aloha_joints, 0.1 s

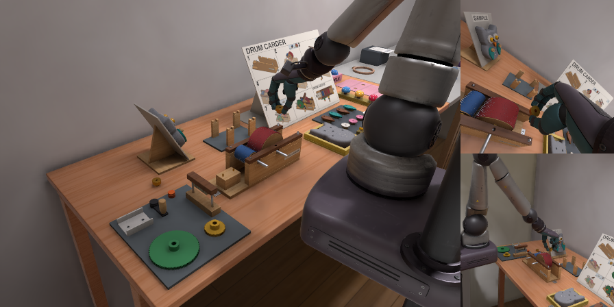R joints 93 19 60 134 6 -6 -31, 410 -191 169, 12 -6 -99, 96 -26 13, 16, tips 15 32 124, 24 63 125, 6 63 125, -10 42 56, -22 42 51. Torso joints 711. Base. Camera -58 584 556, 55 -66 -52, -77 -64 0
[1.615, 0.329, 1.052, 2.335, 0.100, -0.101, -0.542, 0.17, 0.015, 0.032, 0.124, 0.024, 0.063, 0.125, 0.006, 0.063, 0.125, -0.010, 0.042, 0.056, -0.022, 0.042, 0.051, 0.711, 0.000, 0.000, 0.000]

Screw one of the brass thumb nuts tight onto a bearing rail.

[1.812, 0.465, 1.110, 2.274, -0.061, 0.071, -0.637, 0.02, 0.017, 0.049, 0.119, 0.022, 0.054, 0.122, 0.006, 0.055, 0.121, -0.011, 0.042, 0.056, -0.021, 0.042, 0.051, 0.711, 0.000, 0.000, 0.000]
